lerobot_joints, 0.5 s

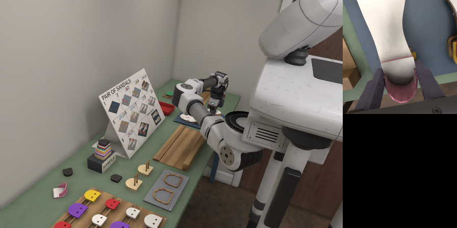R joints 35 94 95 72 -95 -88 -105, 450 -582 59, 1 3 -100, -2 -100 -3, 45. Torso joints 599. Base. Camera 211 750 761, 29 -83 -47, -92 -38 11
{"j1.pos": 34.9, "j2.pos": 93.8, "j3.pos": 95.1, "j4.pos": 71.7, "j5.pos": -95.0, "j6.pos": -88.2, "j7.pos": -105.1, "grip.pos": 41, "t1.pos": 599.3, "forward.pos": 0.0, "left.pos": 0.0, "turn_left.pos": 0.0}

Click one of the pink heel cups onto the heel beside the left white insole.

{"j1.pos": 35.3, "j2.pos": 93.1, "j3.pos": 97.3, "j4.pos": 71.5, "j5.pos": -94.9, "j6.pos": -86.4, "j7.pos": -105.1, "grip.pos": 32, "t1.pos": 597.1, "forward.pos": -0.1, "left.pos": -0.1, "turn_left.pos": 0.0}
